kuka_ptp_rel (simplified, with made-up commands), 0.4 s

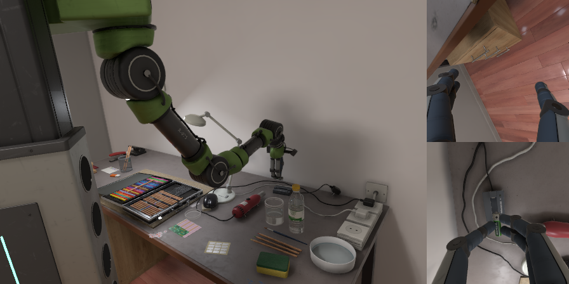R joints 60 28 78 11 -66 164, 409 -744 759, 0 0 -100, -72 70 0, 6, tips 0 -12 145, 12 11 147, -12 11 147. L joints 5 30 63 -1 -104 -6, 689 273 690, 48 0 -88, -88 0 -48, 126, tips 0 75 145, 12 -74 147, -12 -74 147. Torso joints 504. Camera -607 -263 1252, 94 -19 -28, -22 -97 -9

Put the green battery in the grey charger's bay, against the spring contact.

R: PTP_REL {A1 1.46, A2 1.23, A3 -7.24, A4 1.27, A5 6.00, A6 -1.68}
R: GRIP(0.0)
